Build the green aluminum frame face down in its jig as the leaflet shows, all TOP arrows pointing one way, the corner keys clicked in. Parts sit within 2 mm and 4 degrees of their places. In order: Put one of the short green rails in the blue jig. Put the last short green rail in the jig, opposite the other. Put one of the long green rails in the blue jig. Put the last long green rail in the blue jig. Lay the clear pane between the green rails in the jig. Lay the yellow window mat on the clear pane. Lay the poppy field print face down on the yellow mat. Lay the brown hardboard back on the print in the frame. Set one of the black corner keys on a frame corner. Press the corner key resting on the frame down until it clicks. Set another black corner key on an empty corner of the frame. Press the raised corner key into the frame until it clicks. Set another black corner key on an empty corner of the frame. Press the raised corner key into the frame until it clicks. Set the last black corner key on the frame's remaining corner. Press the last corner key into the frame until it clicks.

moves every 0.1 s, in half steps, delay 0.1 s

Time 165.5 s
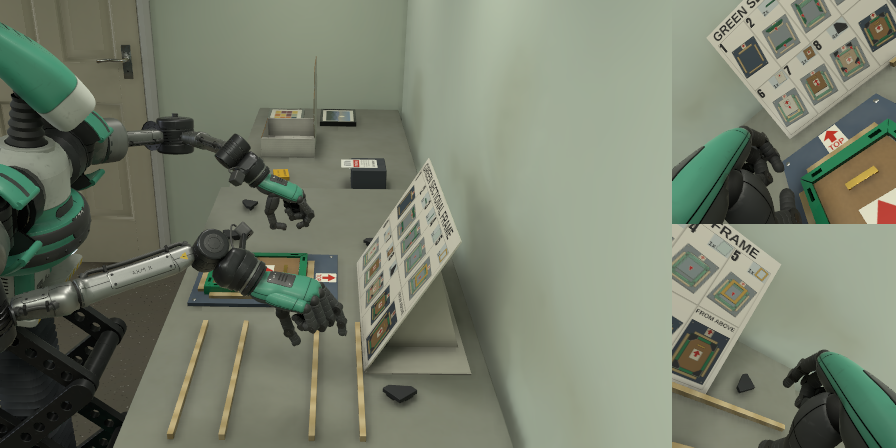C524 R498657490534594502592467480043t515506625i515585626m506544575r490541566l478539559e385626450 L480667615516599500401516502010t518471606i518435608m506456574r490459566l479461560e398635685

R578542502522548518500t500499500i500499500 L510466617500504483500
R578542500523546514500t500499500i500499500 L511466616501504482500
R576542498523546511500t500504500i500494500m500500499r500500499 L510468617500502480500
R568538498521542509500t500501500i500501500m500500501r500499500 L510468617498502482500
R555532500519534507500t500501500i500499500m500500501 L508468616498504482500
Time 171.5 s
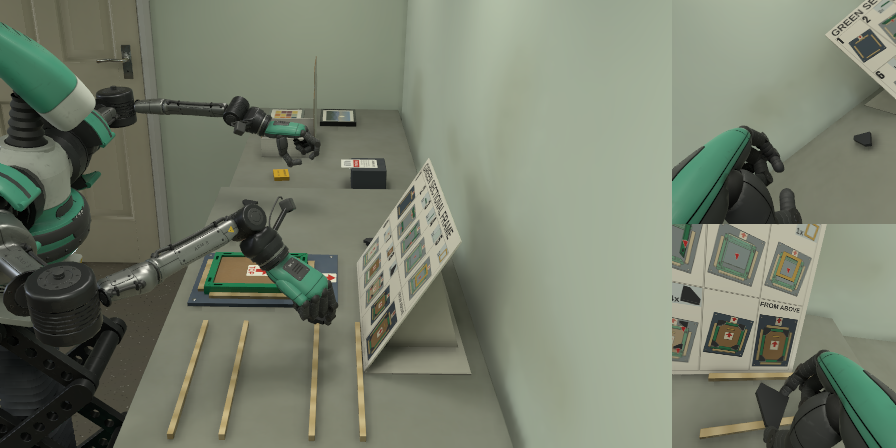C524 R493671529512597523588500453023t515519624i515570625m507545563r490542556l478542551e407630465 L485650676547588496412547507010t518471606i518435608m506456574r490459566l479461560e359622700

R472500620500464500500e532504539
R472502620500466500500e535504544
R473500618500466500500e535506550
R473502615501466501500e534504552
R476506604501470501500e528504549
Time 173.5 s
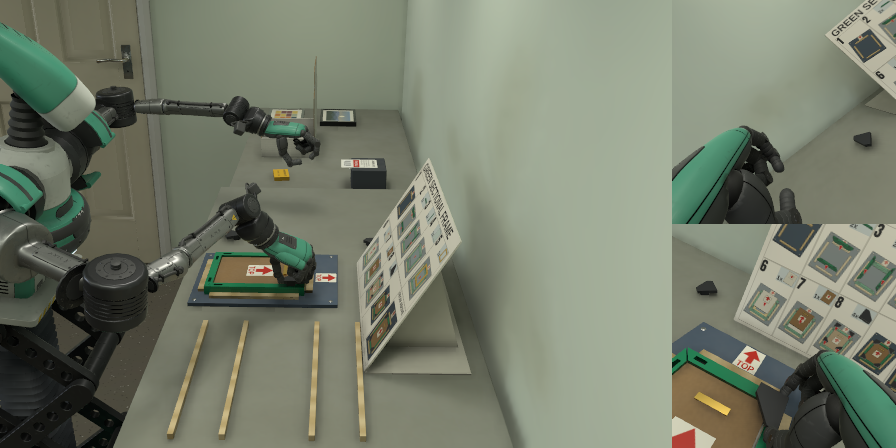C524 R481679576498596528600501505024t515519625i515570625m507545563r490542556l478542551e419636484 L485649676547588496412547507010t518471606i518435608m506456574r490459566l479461560e359622700

Rt500499500i500501500r500499500
Rt500499500i500502500
Rt500498500i500502500
Rt500495500i500507500m500500502r500500501l500499501
Rt500493500i500508500m500499505r500499504
Rt500497500m500498507l501498505
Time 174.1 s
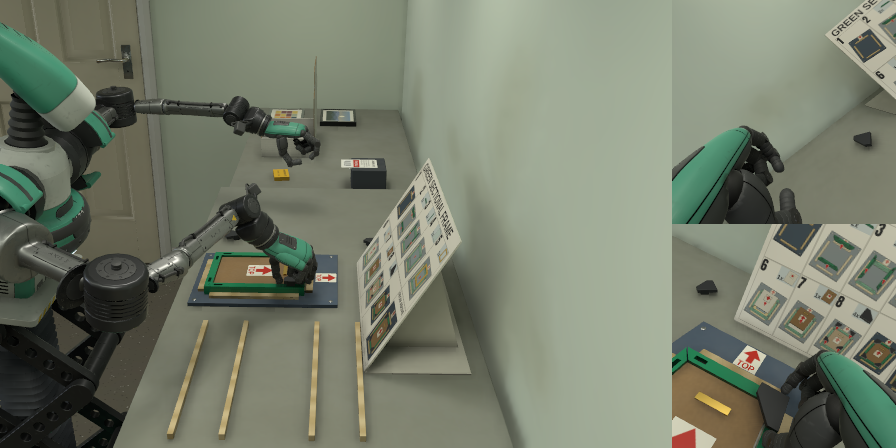C524 R481679576498596528600501505034t515512625i515578626m507544566r490541557l478541552e419636484 L485649676547588496412547507010t518471606i518435608m506456574r490459566l479461560e359622700

Rm500499507r500499507l501499504
Rm500500505l501498504
Rm500501503r500500504l500500504
Rr500500502
Rm500500501r500500502l500500502
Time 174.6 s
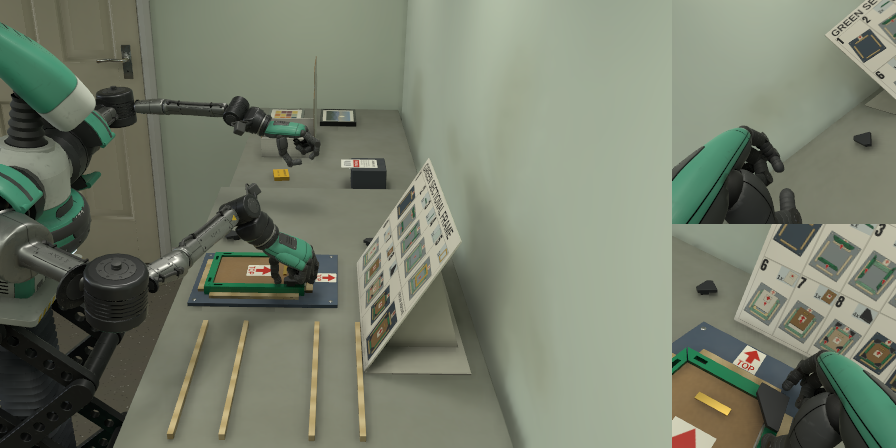C524 R481679576498596528600501505035t515512624i515581625m507544573r490540565l479539558e419636484 L485649676547588496412547507010t518471606i518435608m506456574r490459566l479461560e359622700

hold
R499496499
R494482500
R486468503499502499500
R470476508496504499500
R458492512496506499500
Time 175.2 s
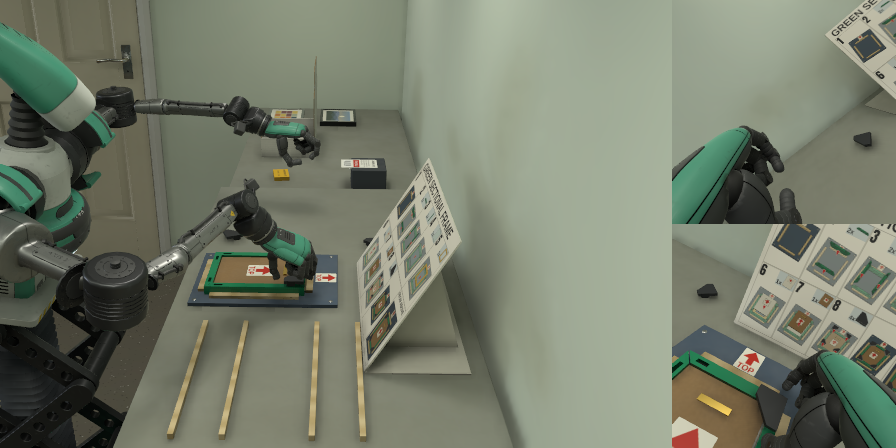C524 R479675576499596528600500504035t515512624i515581625m507543574r490540566l478539559e419635484 L486649676547588496412547507010t518471606i518435608m506456574r490459566l479461560e359622700

R466504509497506500500e501494501
R482510505
R493512502
R497514500
R500512500
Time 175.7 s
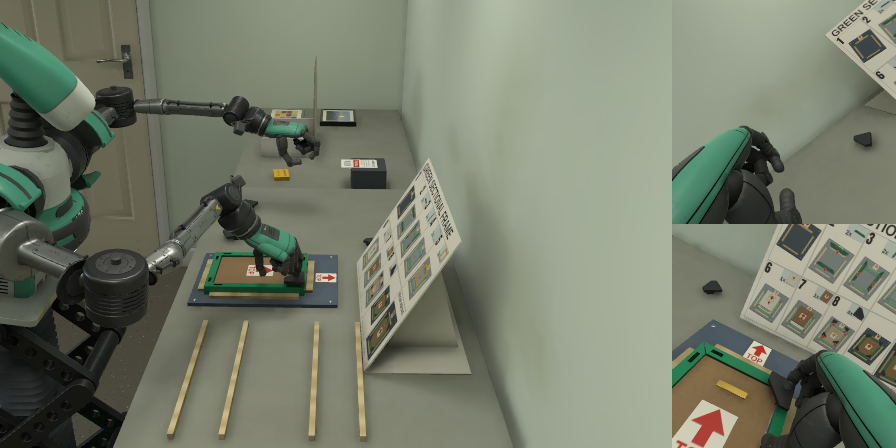C524 R473676578500597526600500500036t515512624i514582625m507543574r490540566l478539559e419635484 L485649676547588496412547507010t518471606i518435608m506456574r490459566l479461560e359622700

R499514501i501499500
R499518501
R499522501
R500524500
R500522500
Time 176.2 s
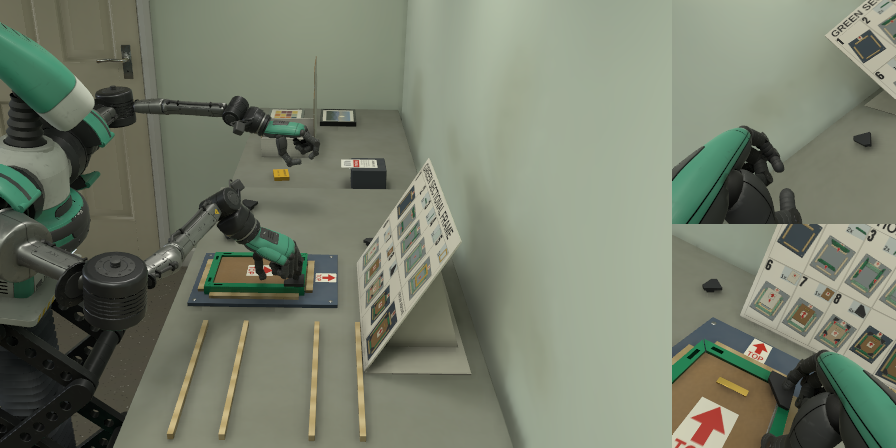C524 R473678578501596526600499501035t515512624i515581625m507543574r490540566l478539559e419636484 L485649676547588496412547507010t518471606i518435608m506456574r490459566l479461560e359622700

R499524499
R499520499
R500508500i500501501
R500494500i499501501
R500474500i499501501
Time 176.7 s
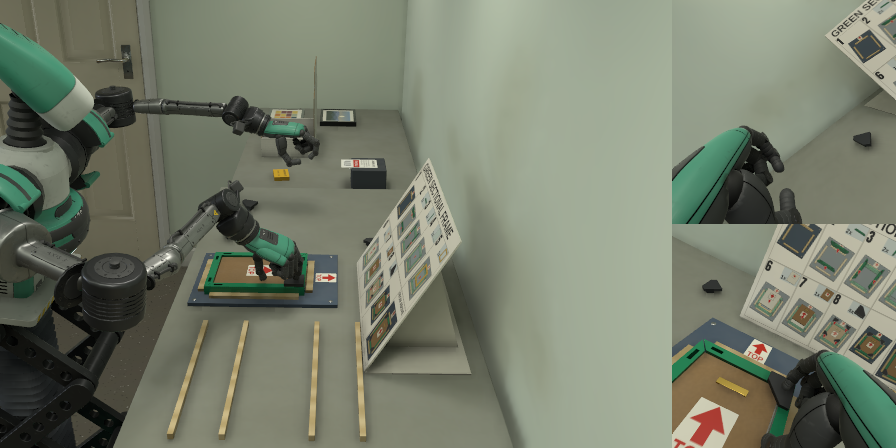C524 R473678578502596526600498501035t515512624i516581625m507543574r490540566l478539559e419636484 L485649676547588496412547507010t518471606i518435608m506456574r490459566l479461560e359622700

R500458500
R499460501
R499472501i500499499
R500486500
hold
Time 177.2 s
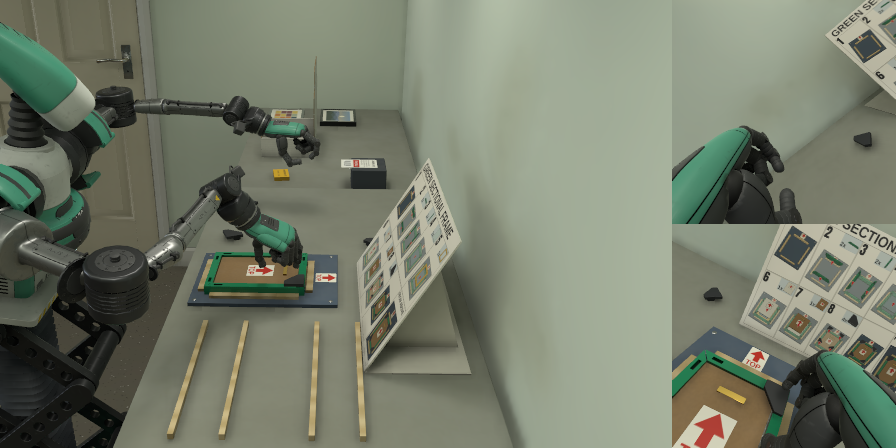C524 R473670578500597526600500501035t515512624i515581626m507543574r490540566l478539559e420633484 L485649676547588496412547507010t518471606i518435608m506456574r490459566l479461560e359622700

hold
hold
hold
Lt500503505i499496506
Lt500514514i497484515
Lt500528518i497469516
